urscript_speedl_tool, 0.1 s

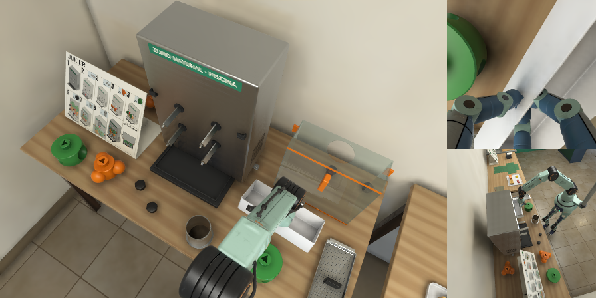R 193 983 335, 4 100 4, 57 -6 82, 0, tips 0 -9 145, 5 4 146, -5 4 146. Base. Camera 1095, 2 84 54, 100 -2 0

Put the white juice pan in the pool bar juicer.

speedl(in_tool([0.150, -0.111, -0.080, -0.17, -0.01, 0.00]), a=5)
rq_move(198)
set_thumb([0.000, 0.000, 0.000])
set_index([0.000, 0.000, 0.000])
set_middle([0.000, 0.000, 0.000])
set_base([0.000, 0.000, 0.00])
